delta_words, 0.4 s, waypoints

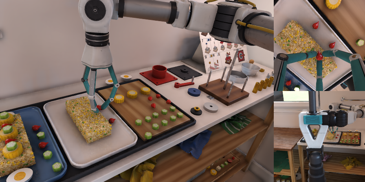R -87 381 526, 0 100 0, 79 0 -61, 15, tips 0 -14 200, 13 7 199, -12 7 199. Camera 458, 4 51 86, 100 -9 0

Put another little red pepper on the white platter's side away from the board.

R left 67 down 4 near 66 cw 44 close 3t500502499i499499499m502499500
